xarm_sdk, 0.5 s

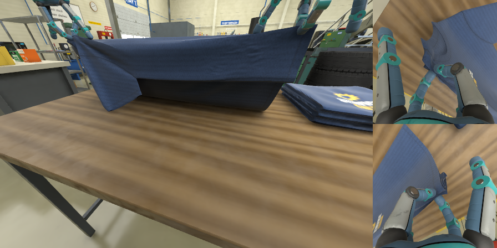R 523 -28 228, 18 3 -98, -97 -14 -18, 0, tips 0 -7 120, 75 0 122, 0 7 120, -76 0 122. L 439 590 227, 17 2 -98, 98 13 18, 0, tips 0 7 120, 85 0 118, 0 -7 120, -78 0 121. Base. Head 26 32. Camera 158 39 196, 77 37 -52, 44 -90 0
right.set_servo_cartesian([523.0, -28.5, 228.0, -169.5, 0.1, -82.0])
right.set_gripper_position(1)
right.move_thumb(0.0, -6.6, 120.1)
right.move_index(75.3, 0.0, 121.8)
right.move_middle(0.0, 7.0, 119.9)
right.move_ring(-75.7, 0.0, 122.0)
left.set_servo_cartesian([439.2, 590.4, 226.7, 169.9, 0.1, 97.8])
left.set_gripper_position(0)
left.move_thumb(0.0, 6.6, 120.3)
left.move_index(84.6, 0.0, 117.8)
left.move_middle(0.0, -6.8, 119.7)
left.move_ring(-78.3, 0.0, 121.1)
base.move(0.0, 0.0, 0.0)
head.move(25.9, 31.6)

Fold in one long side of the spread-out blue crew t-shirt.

right.set_servo_cartesian([484.0, -34.2, 177.2, -169.7, 0.1, -82.0])
right.set_gripper_position(0)
right.move_thumb(0.0, 10.6, 107.0)
right.move_index(75.5, 0.0, 121.6)
right.move_middle(0.0, -18.3, 98.9)
right.move_ring(-76.2, 0.0, 121.3)
left.set_servo_cartesian([399.3, 585.0, 176.0, 169.9, 0.2, 97.8])
left.move_thumb(0.0, -11.0, 107.1)
left.move_index(84.8, 0.0, 117.7)
left.move_middle(0.0, 18.0, 99.4)
left.move_ring(-77.9, 0.0, 121.3)
head.move(25.8, 31.6)
